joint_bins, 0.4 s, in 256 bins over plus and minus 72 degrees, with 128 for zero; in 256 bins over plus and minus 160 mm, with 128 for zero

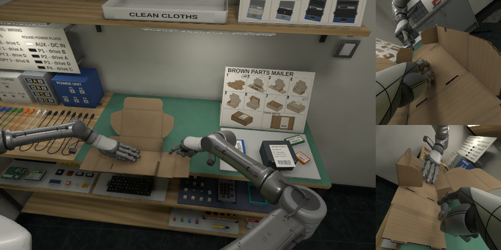R joints 54 61 -60 100 105 -39 -37, 658 -189 865, 8 22 -97, 32 92 24, 0, tips 27 86 101, 31 119 131, 5 43 70, -11 41 64. L joints 67 53 -77 91 119 -44 -58, 640 134 815, 1 -13 -99, 0 99 -13, 37, tips 31 -107 98, 29 -155 104, 5 -165 110, -19 -157 105. Torso joints 690. Base. Camera 55 -270 1661, 71 8 -70, 11 -99 0

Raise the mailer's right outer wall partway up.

114 150 121 164 92 155 153 0 128 128 128 128 128 128 128 128 128 128 128 128 128 128 128 128 128 128 128 88 128 128 129 128 128 128 128 128 128 128 128 128 128 128 128 128
